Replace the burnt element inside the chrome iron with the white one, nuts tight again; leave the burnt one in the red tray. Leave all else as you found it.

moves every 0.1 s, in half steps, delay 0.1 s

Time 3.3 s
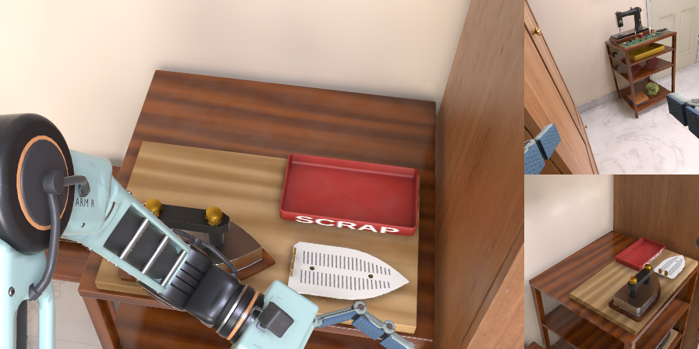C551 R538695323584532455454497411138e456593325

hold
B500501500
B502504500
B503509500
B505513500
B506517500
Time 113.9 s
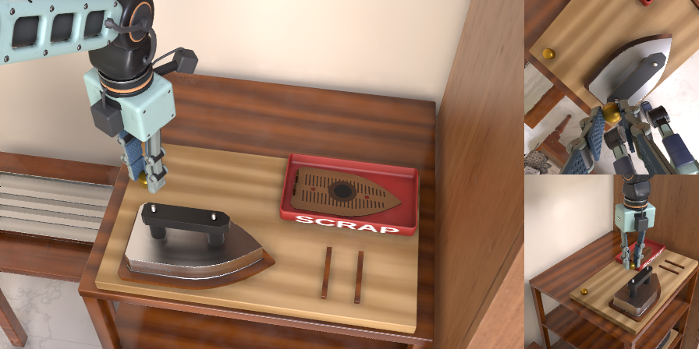C551 R464694406500600501578500437024e429583337

R501500497498498501500
hold
R500500500500500500500
hold
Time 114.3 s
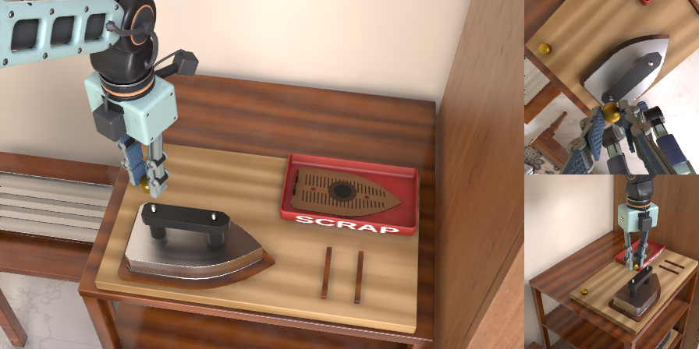C551 R465694404500600500580500440024e429583336

R500502500
R501520502500498500500e500504511
R501540502500494500500
R500548500500492500500
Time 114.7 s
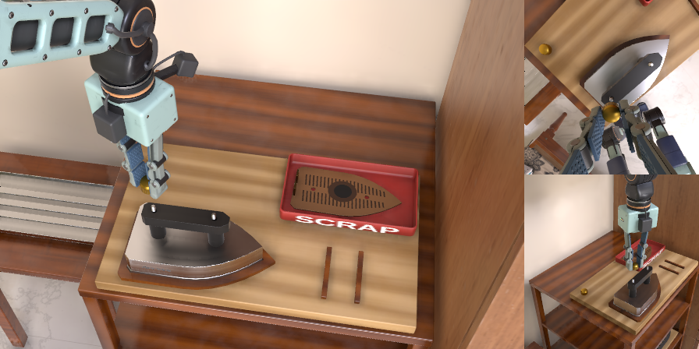C551 R465695404501600500580500440024e429583337

R500544500500494500500
R500532500
R500522500
R499518498e512504501
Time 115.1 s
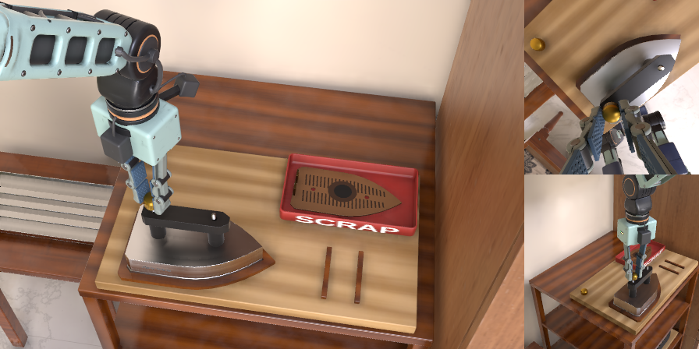C551 R465705405500600500582500443024e431585340

R500516500e515506500
R500510500
R500502500
hold
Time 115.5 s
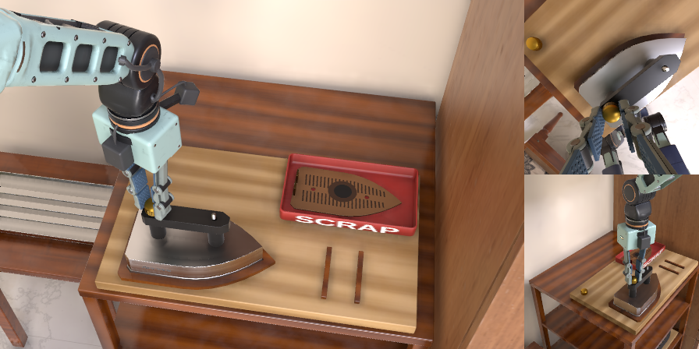C551 R465708404500600500582500443024e434586341

hold
R500502500500548500500
R500502500500598500500
R500502500500616500500
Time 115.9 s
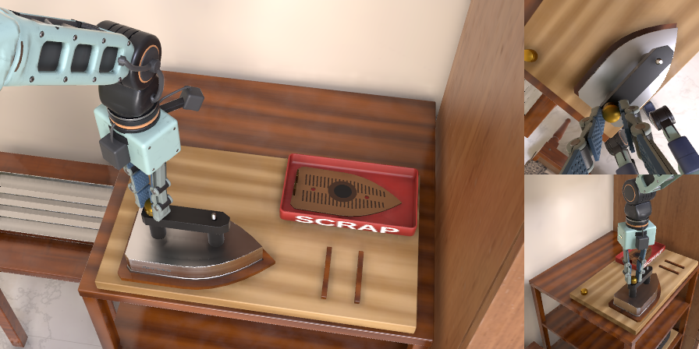C551 R465708404500600500566500425024e433586341

R500502500500620500500
R500502500500620500500
R500502500500618500500
R500502500500618500500
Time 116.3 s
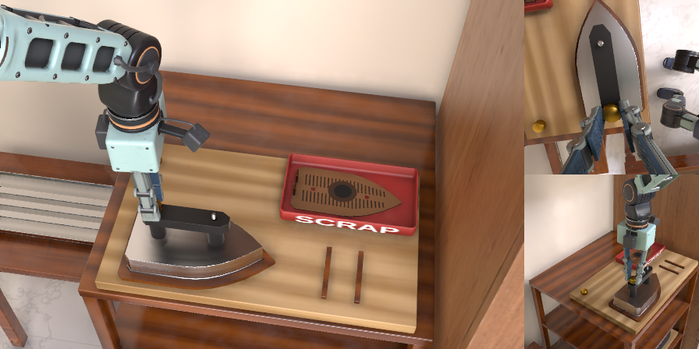C551 R465708405500600500484500401024e429586344

R500502500500620500500
R500502500500618500500
R500502500500620500500
R500502500500620500500
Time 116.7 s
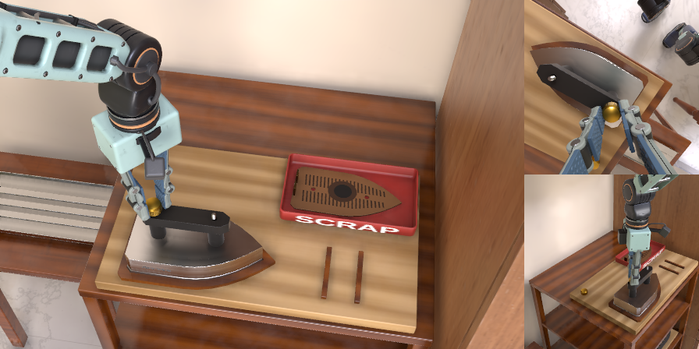C551 R465708405500600500413500451024e425586346

R502502499500618500500e474502516
R502502499502620499500
R500502500500620500500
R500502500500620500500
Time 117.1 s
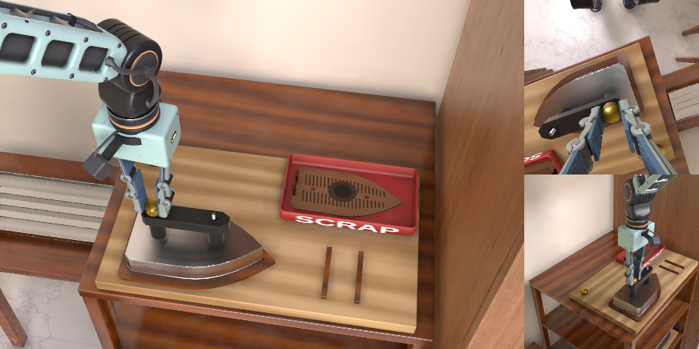C551 R465708405500600501407500537024e420587349

R500502500500618500500
R500502500500618500500
R500502500500618500500
R500502500500618500500e470510522
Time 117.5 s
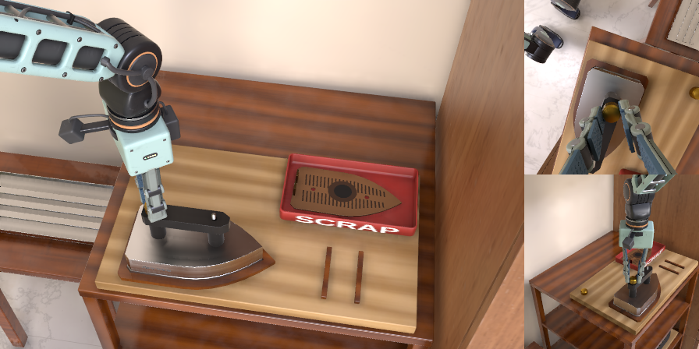C551 R465708405500600500471500596024e415588352

R500502500500618500500
R500502500502616499500
R500504500502618499500
R500504500500620500500
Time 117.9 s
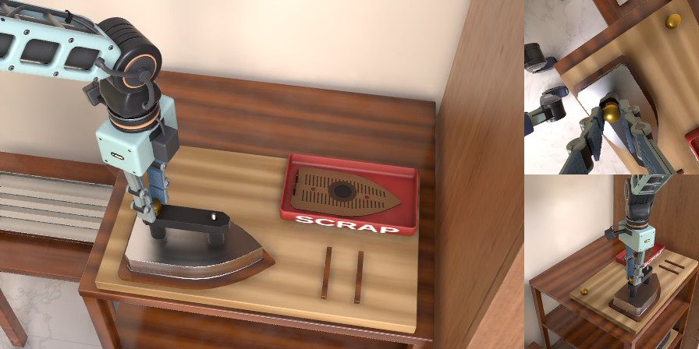C551 R465708404500600500556500583024e409590357

R500504500500618500500
R500504500500618500500e462520528
R500504500500618500500
R500504500500618500500
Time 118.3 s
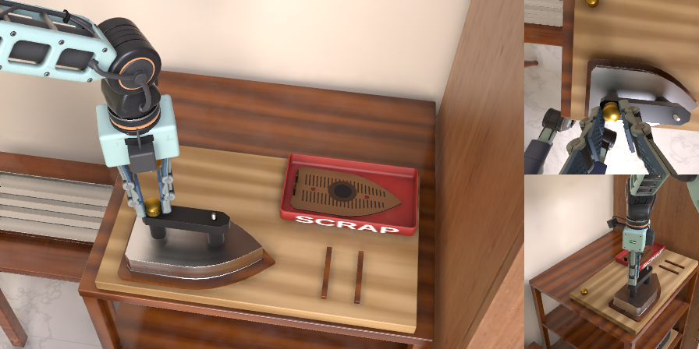C551 R465708404500600500600500508024e403593362

R500504500500618500500
R500504500500620500500
R500504500500610500500
R500504500500566500500
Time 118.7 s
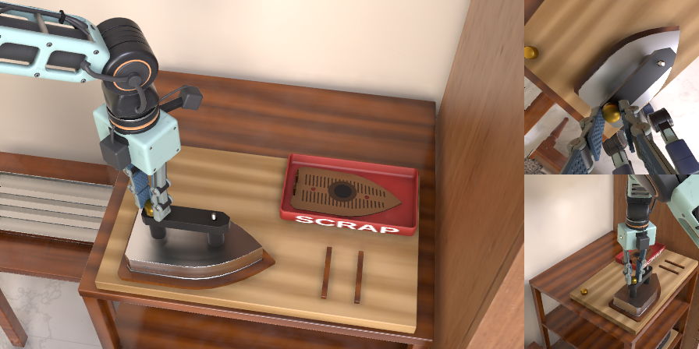C551 R465708404500600501569500428024e395599367

R500502500500524500500
hold
hold
R500504500500500500510
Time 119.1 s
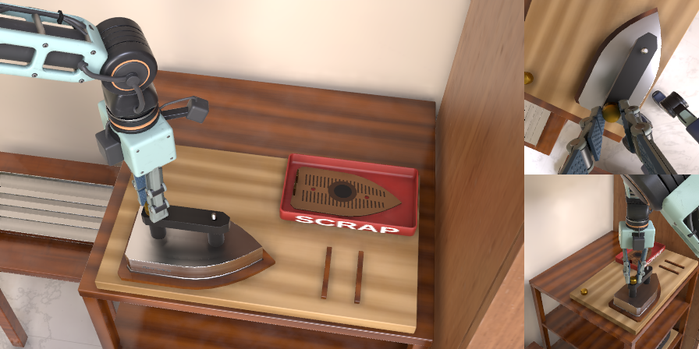C551 R465708404500600500553500415024e392601370

R500504500500500500506
hold
hold
R500498500500490500532
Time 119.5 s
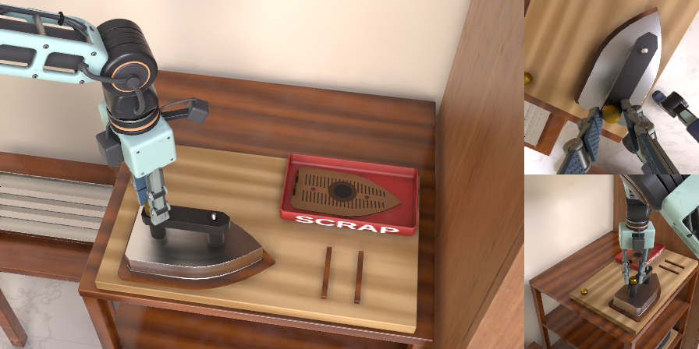C551 R465709404500600500553500415030e392601370

R500498500500450500500
R502500499500406500500
R502500499500386500500
R500500500500384500500e529476476
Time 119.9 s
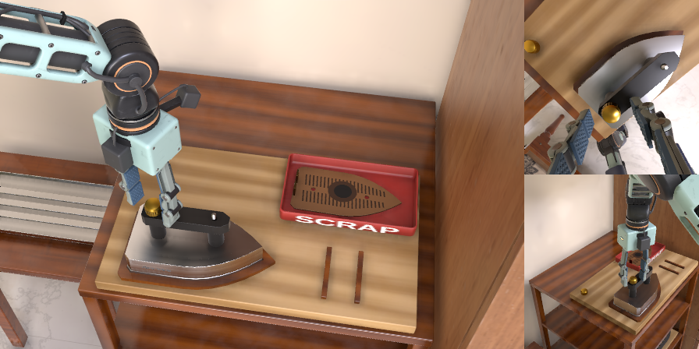C551 R465709404500600500586500450062e396598367

R498498501500382500500
R500500500500384500500
R503500501500384500500
R500500500500384500500
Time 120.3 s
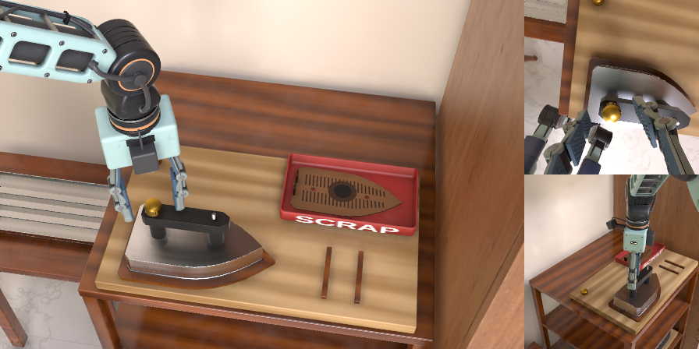C551 R465709404500600500593500536062e403593362

R500498500500384500500
R500498500500382500500
R501500502500384500500
R500500500500386500500
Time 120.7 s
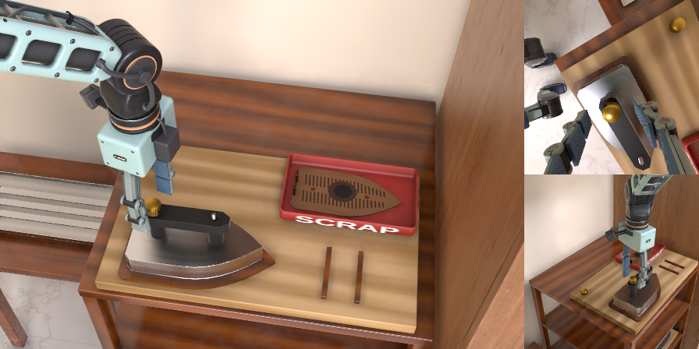C551 R465709405500600500531500595062e410589356

R500500500500382500500
R500500500500382500500
R500500500500384500500
R500500500500384500500e517496488
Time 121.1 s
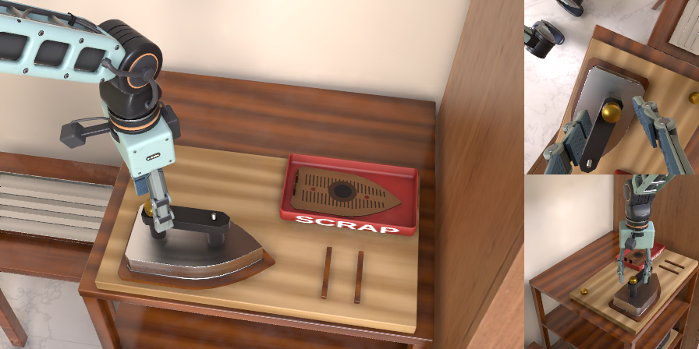C551 R465709405501600500436500577062e417587351

R500498500500384500500
R498500501500384500500
R500500500499384498500
R500500500499382498500
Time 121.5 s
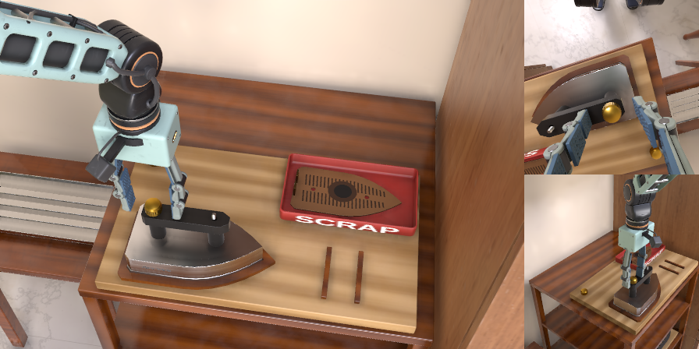C551 R465708405501600501401500511062e420587349

R500500500500382500500
R500500500498382501500
R500500500500384500500
R500500500500382500500
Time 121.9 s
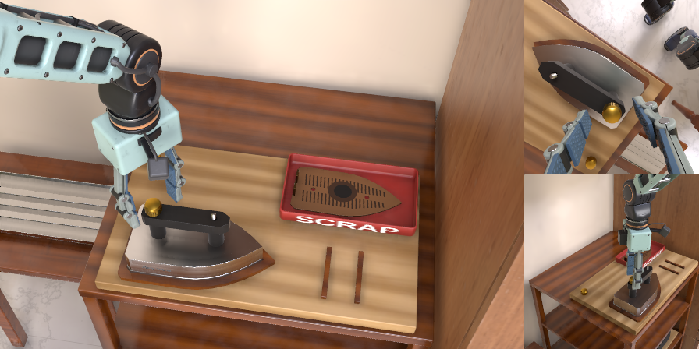C551 R465708405501600500430501429062e425586346

R500498500500384500500
R500500500500382500500
R500500500500382500500e514502492
R500500500500384500460
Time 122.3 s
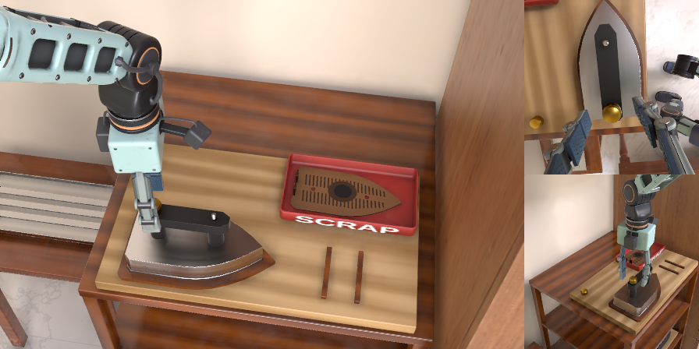C551 R465708404501600500511500401062e430586343

R500500500500382500460
R502500499500390500460
R500500500500434500460
R498500501500478500471
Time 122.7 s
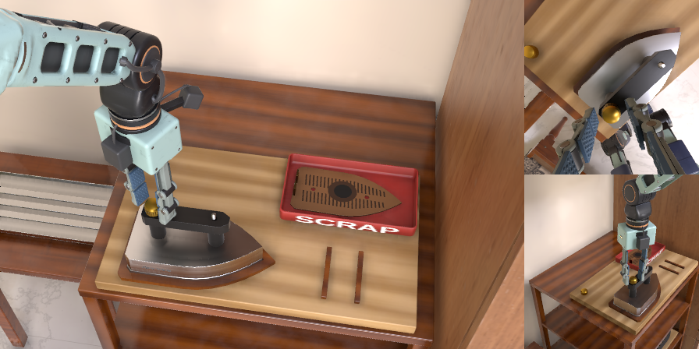C551 R465708405500600500580500441035e434586341

hold
hold
hold
hold
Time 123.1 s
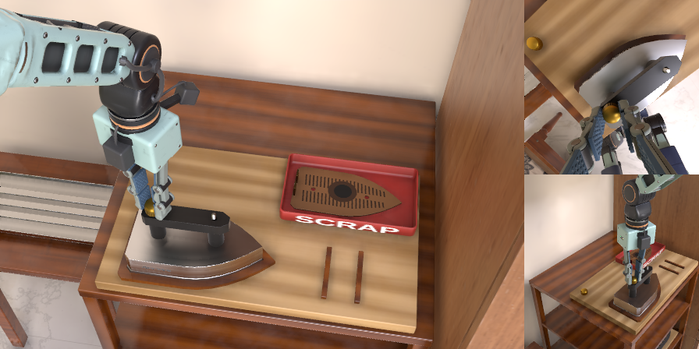C551 R465708405501600500583500444023e434587341

R499500498500550500500
R499500498500600500500
R500500500500616500500
R500500500500618500500
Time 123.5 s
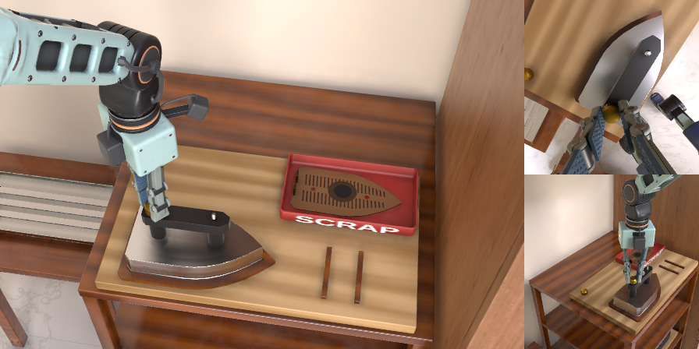C551 R465708405501600500548500412023e432586342

R500502500500618500500
R500502500500616500500
R500502500500618500500
R500502500500620500500
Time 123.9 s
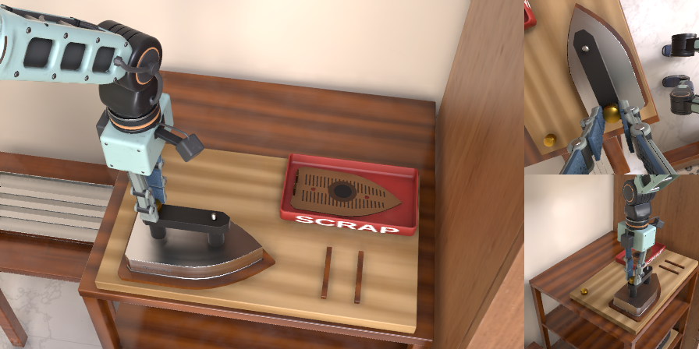C551 R465708404501600500461500408023e428586344

R500502500502618499500
R500502500502616499500e474500516
R500502500500616500500
R501502502500616500500
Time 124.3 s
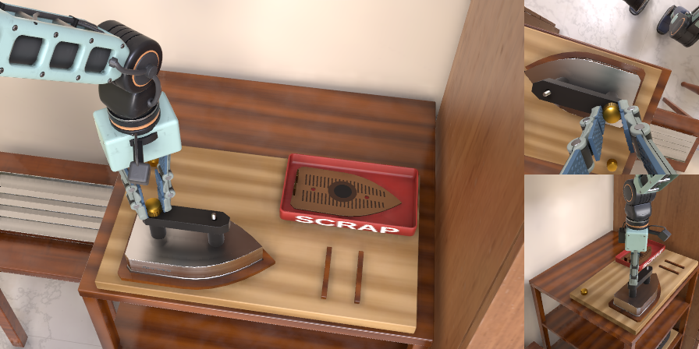C551 R465708404500600500404501472023e423586347

R501502502500618500500
R501502502500616500500
R501502502500618500500
R501502502500616500500
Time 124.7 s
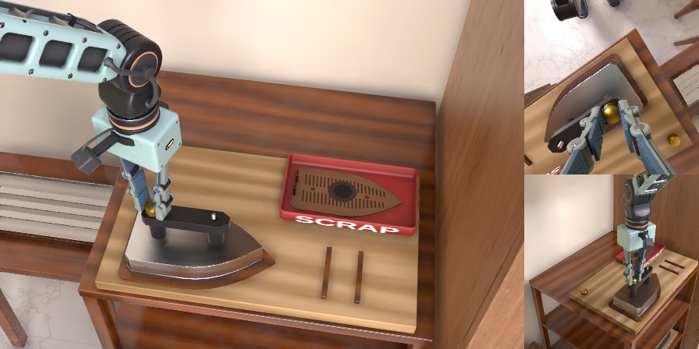C551 R465708404500600500418500558023e419587350

R503502501502616499500
R503502501502618499500
R503502501500618500500e469510520
R503502501502620499500
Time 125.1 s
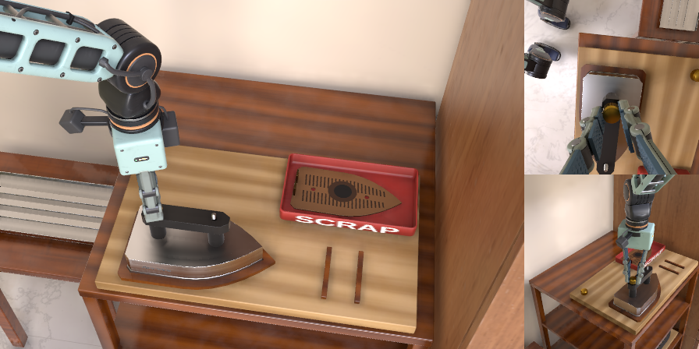C551 R465708405500600500492500600023e414588353

R502502499502618499500
R502502499500616500500
R502502499500618500500
R502502499499618498500
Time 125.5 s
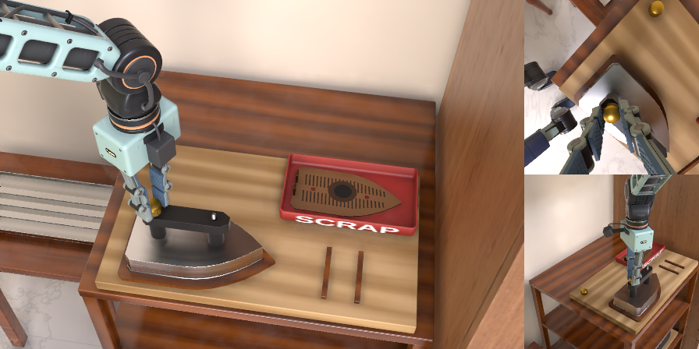C551 R465708405500600500574500568023e408590358

R502502499499616498500
R502502499500616500500e463524530
R502502499500616500500
R502502499499616498500
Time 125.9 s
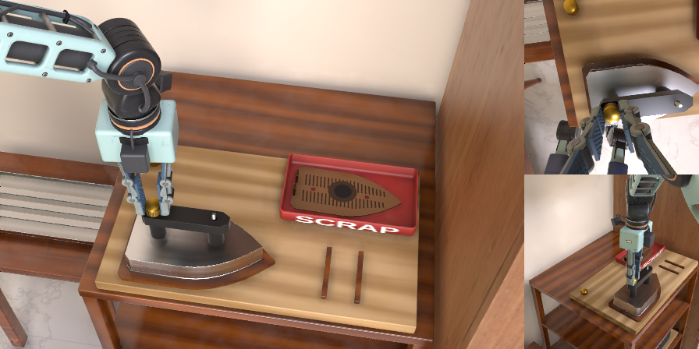C551 R465709405500600501599500485023e401595363

R502502499500616500500
R500502500500610500500
R500502500500568500500
R500502500500526500500
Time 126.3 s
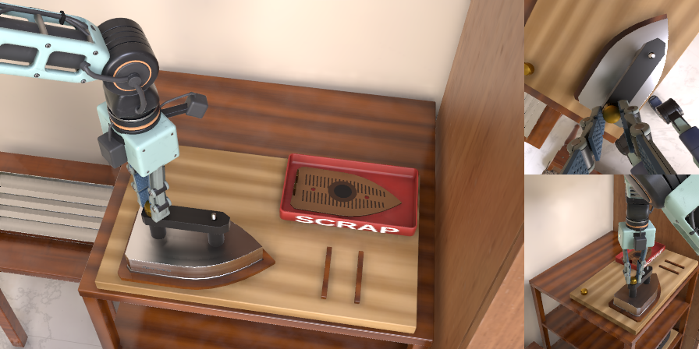C551 R465709405500600501557500418023e393601369

hold
hold
R500502500500498500510
R500502500500498500507
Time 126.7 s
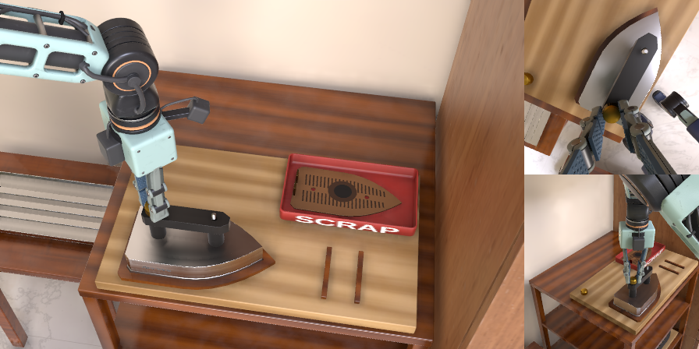C551 R465709405500600501553500415023e393602370

hold
hold
R500500500500492500532
R500500500500450500500
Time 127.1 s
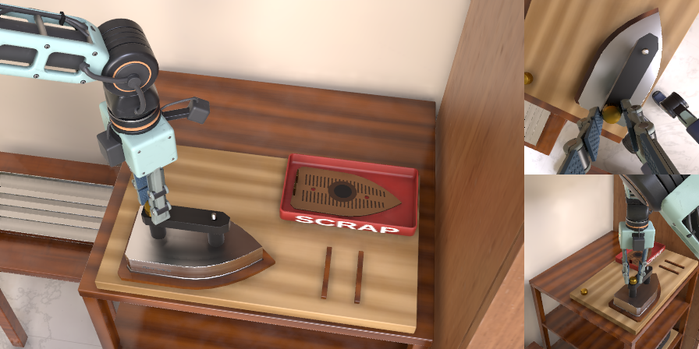C551 R465709405500600501554500416030e393602370

R500500500499406498500
R500498500500386500500
R500498500500382500500
R502500499500382500500
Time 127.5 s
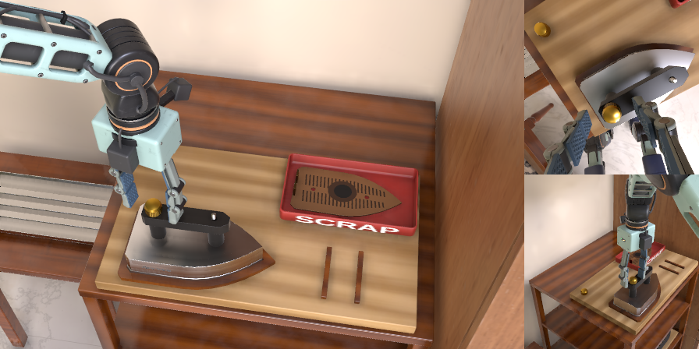C551 R465709405500600500595500470062e398597366

R500500500500384500500
R500500500500384500500e528484479
R500498500500386500500
R498500501500382500500
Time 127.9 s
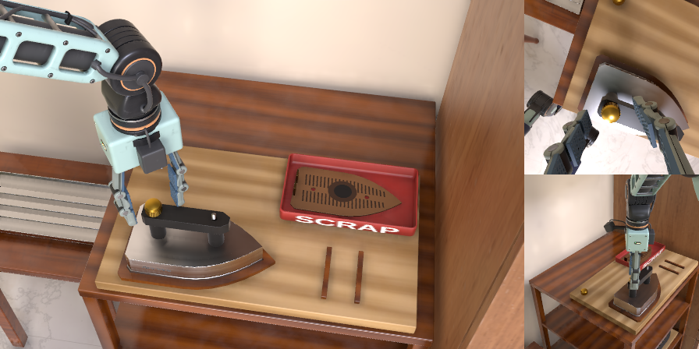C551 R465709405500600500583500555062e405592360

R500500500500382500500
R500500500500384500500
R500498500500384500500
R500500500500382500500
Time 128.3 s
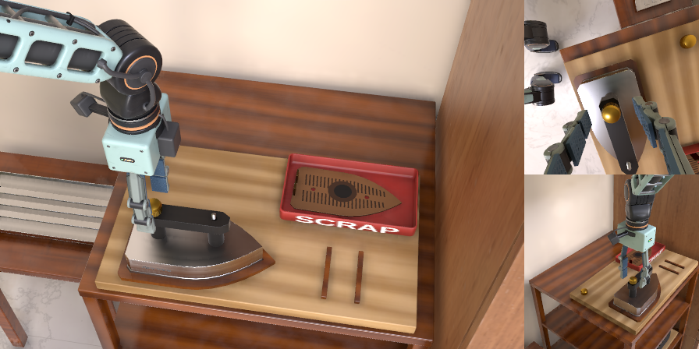C551 R465709405500600500509499600062e411589355

R500500500500384500500
R500500500500382500500
R500500500500386500500
R500500500500386500500
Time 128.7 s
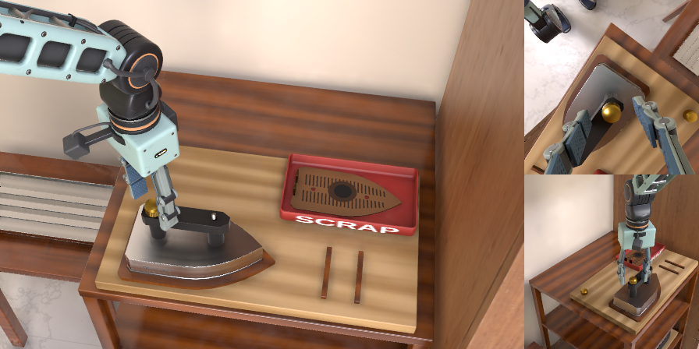C551 R465709405500600501421500561062e419587350

R500500500499382498500e515496489
R500500500499382498500
R498500501500384500500
R502500499498386501500
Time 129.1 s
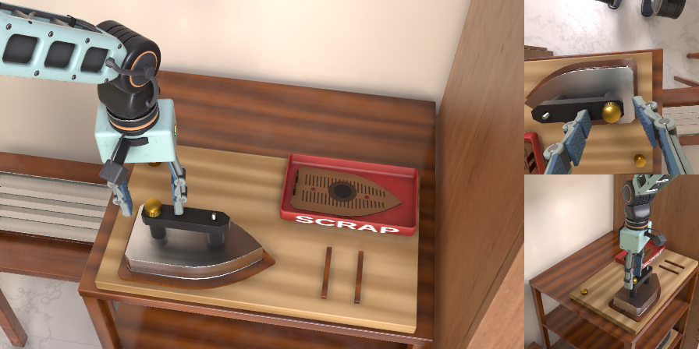C551 R465709405501600500401501487062e422586348

R500500500498384501500
R498500501500384500500
R500500500500382500500
R500500500500384500500
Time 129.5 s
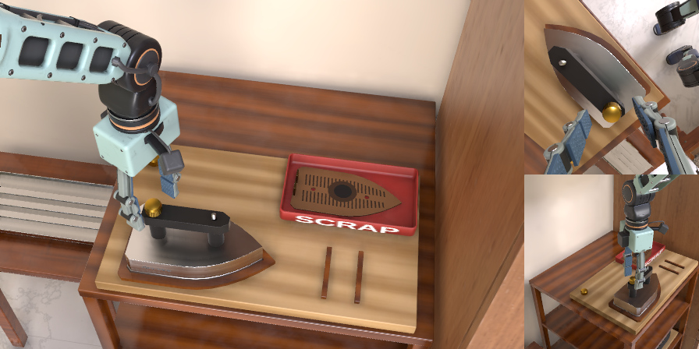C551 R465709405501600500447500415062e426586346

R500500500500382500500
R499500498500384500500e513500490
R500500500500386500460
R500500500500384500460
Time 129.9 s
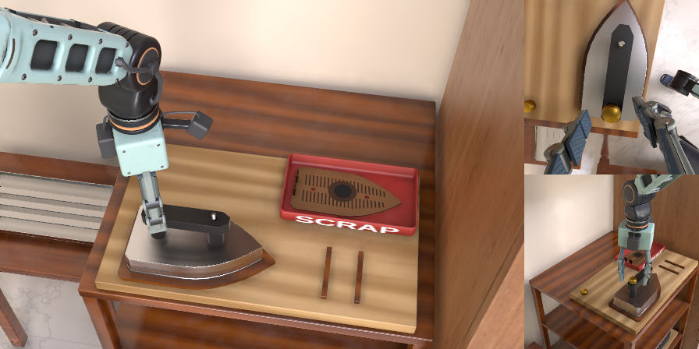C551 R465709405501600500533500406062e431586343

R502500499500392500460
R500500500500432500464
R500500500500476500500
R500500500
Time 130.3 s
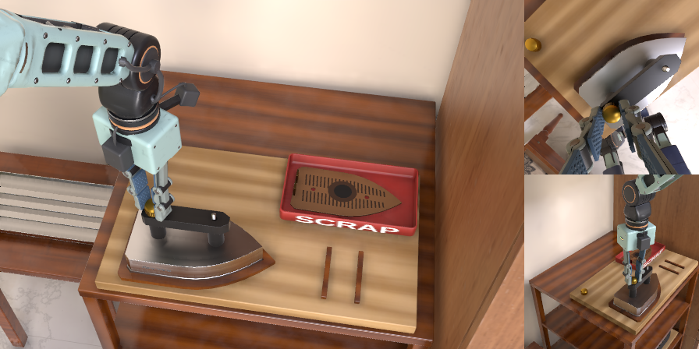C551 R465709405501600500583499444025e434587341

hold
R500500500500510500500
R500500500500550500500
R500500500500594500500
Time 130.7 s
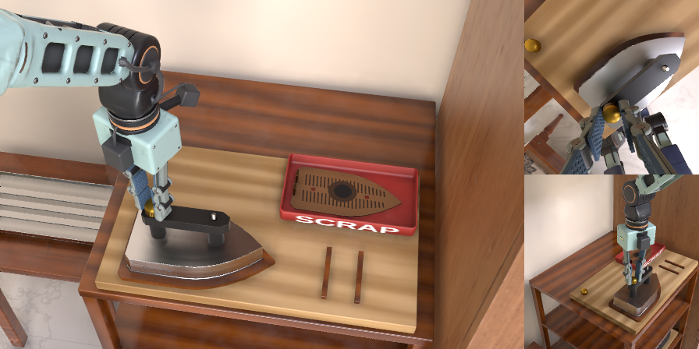C551 R465709405501600500578500438024e434587341

R500500500500614500500
R500500500500616500500
R500500500500618500500
R500500500502618499500
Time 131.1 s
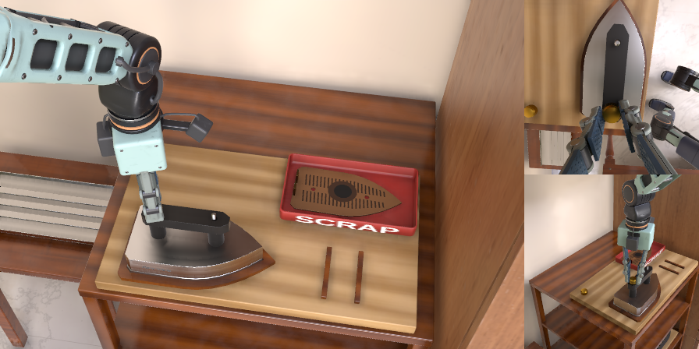C551 R465709405501600500505500400024e430586343

R500500500502616499500
R500500500502616499500
R500500500502616499500e476500515
R500500500502620499500
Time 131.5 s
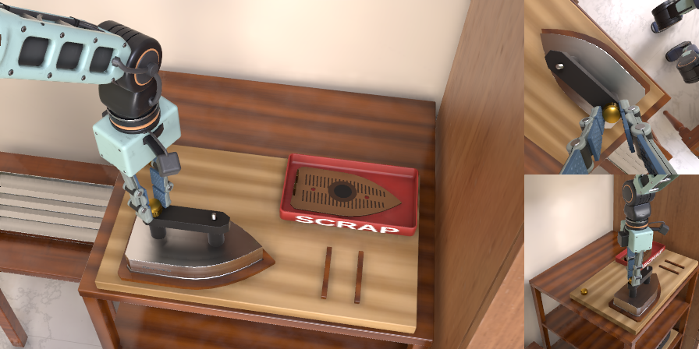C551 R465709404501600500426500433024e426586346

R500500500502618499500
R500500500502616499500
R500500500500616500500
R501500502500616500500
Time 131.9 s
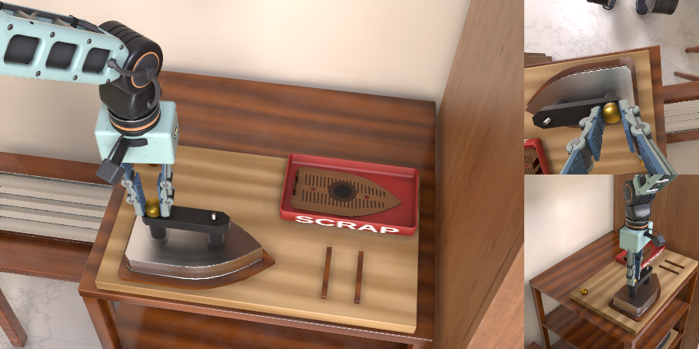C551 R465709404500600500401500517024e422586349

R500500500500616500500
R500500500500618500500
R500500500500616500500e471508519
R500500500500616500500
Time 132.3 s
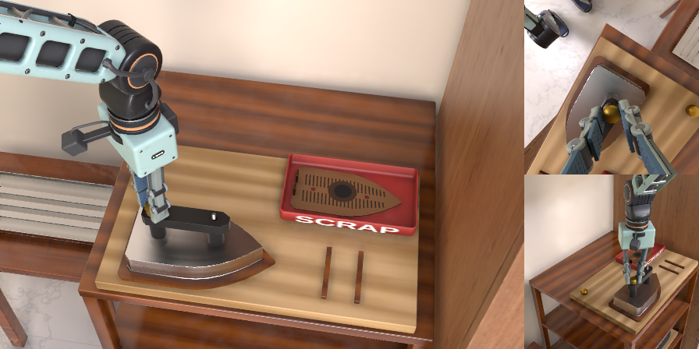C551 R465709404500600500451500587024e417587352

R500500500500616500500
R500500500500616500500
R502500499500618500500
R502500499500618500500
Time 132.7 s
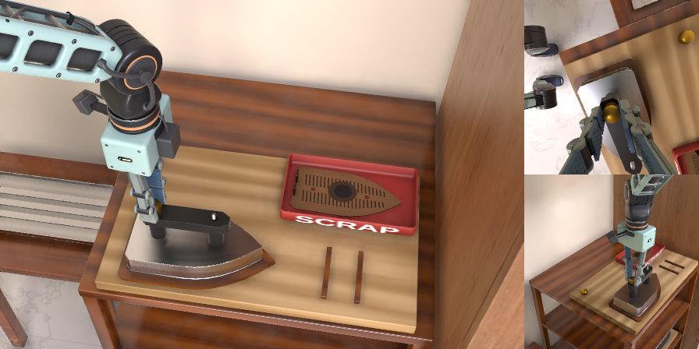C551 R465709405500600500537500593024e411589356

R502500499500616500500
R500500500499616498500e464518527
R500502500499616498500
R500502500500618500500
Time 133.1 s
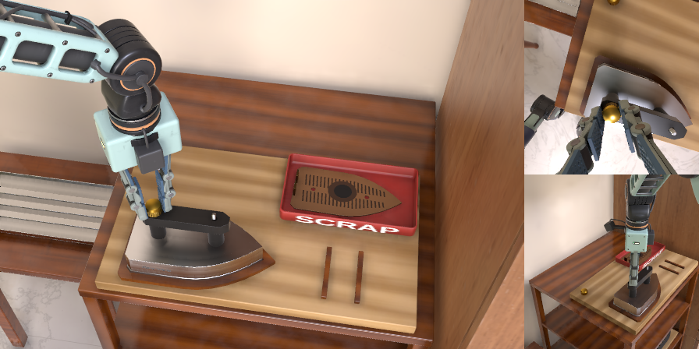C551 R465709405500600500596500529024e404592361

R502502499500616500500
R500502500499616498500
R500502500499620498500e460536533
R500502500500612500500
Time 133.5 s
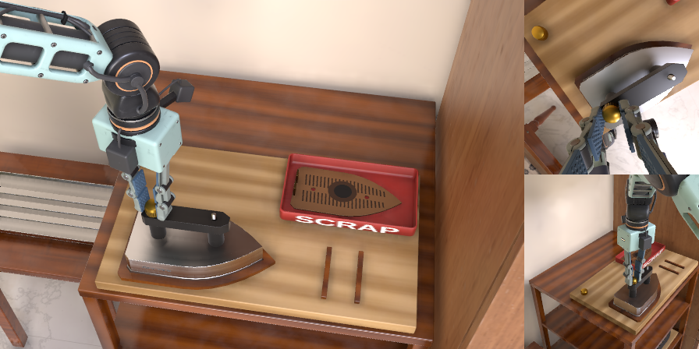C551 R465709405500600500583500444023e397597366

R500500500500568500500
R500500500500526500500
hold
hold
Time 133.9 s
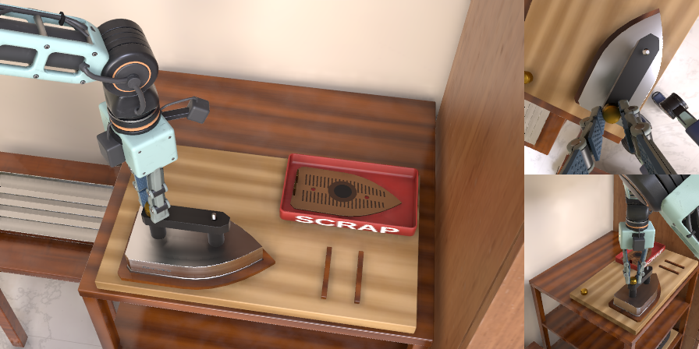C551 R465709405500600501554500416023e393602370

R500500500500502500513
hold
hold
hold
R500490500e491504504
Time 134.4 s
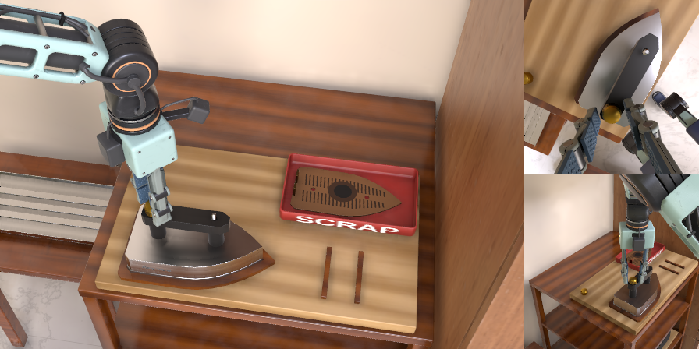C551 R465709405500600501554500416036e393602370

R500470500e482506504
R498462505500486500500e485500496
R497470512500460500500
R496484526498432501500
